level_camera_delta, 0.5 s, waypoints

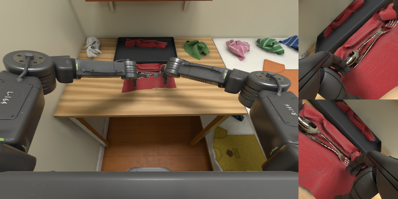R 85 552 495, 0 100 1, -10 -1 100, 52, tips 13 7 104, 18 72 106, 3 72 105, -11 72 102, -23 74 92. L -81 552 478, 0 100 0, 10 0 -100, 53, tips 13 -6 104, 18 -71 105, 3 -72 105, -11 -72 103, -23 -74 92. Base. Head 0 57. Camera 1437, 0 84 54, 100 0 0

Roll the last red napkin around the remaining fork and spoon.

R501523498500500500501t500500500i500500500m500500500r500500500l500500500 L500523499501500500499t500500500i500500500m500500500r500500500l500500500
